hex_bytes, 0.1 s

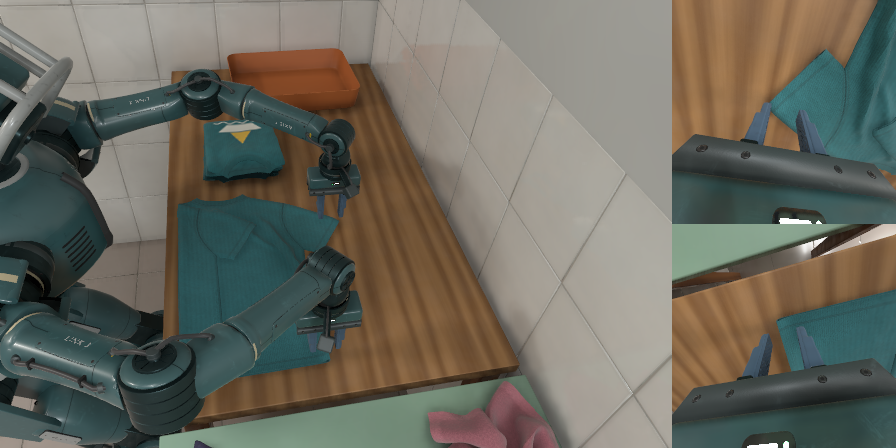R 34 821 516, 1 100 1, -98 1 -19, 36. L 41 821 866, -1 100 0, -98 -1 -19, 36. Base. Camera 869, 5 70 71, 100 -6 0

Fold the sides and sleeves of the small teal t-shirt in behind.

7FE81383D800800800ACF7F681C84A800800800AC1800800800
